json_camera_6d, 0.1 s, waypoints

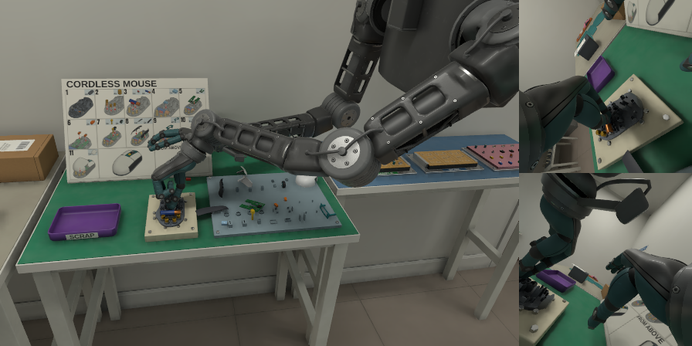R -254 -35 1029, -77 63 5, -53 -60 -59, 96, tips 15 -12 123, 21 106 124, 4 106 125, -13 107 122. L -226 79 939, -2 96 27, 98 -3 18, 0, tips 11 -40 124, 17 -48 125, 6 -44 64, -10 -43 57. Base. Camera 587, 5 -86 -50
{"right": {"position": [-0.254, -0.035, 1.029], "rotation": [0.341, 0.487, -0.804, -0.533, -0.604, -0.592], "gripper": 0.096, "thumb": [0.015, -0.012, 0.123], "index": [0.021, 0.106, 0.124], "middle": [0.004, 0.106, 0.125], "ring": [-0.013, 0.107, 0.122]}, "left": {"position": [-0.226, 0.079, 0.939], "rotation": [-0.186, -0.266, 0.946, 0.982, -0.029, 0.185], "gripper": 0.000, "thumb": [0.011, -0.040, 0.124], "index": [0.017, -0.048, 0.125], "middle": [0.006, -0.044, 0.064], "ring": [-0.010, -0.043, 0.057]}, "base": [0.000, 0.000, 0.000]}

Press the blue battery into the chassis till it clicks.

{"right": {"position": [-0.253, -0.034, 1.028], "rotation": [0.338, 0.486, -0.806, -0.534, -0.607, -0.589], "gripper": 0.096, "thumb": [0.015, -0.012, 0.123], "index": [0.021, 0.106, 0.124], "middle": [0.004, 0.106, 0.125], "ring": [-0.013, 0.107, 0.122]}, "left": {"position": [-0.225, 0.080, 0.936], "rotation": [-0.180, -0.264, 0.947, 0.984, -0.042, 0.175], "gripper": 0.000, "thumb": [0.015, -0.048, 0.123], "index": [0.017, -0.045, 0.123], "middle": [0.006, -0.044, 0.066], "ring": [-0.010, -0.042, 0.059]}, "base": [0.000, 0.000, 0.000]}
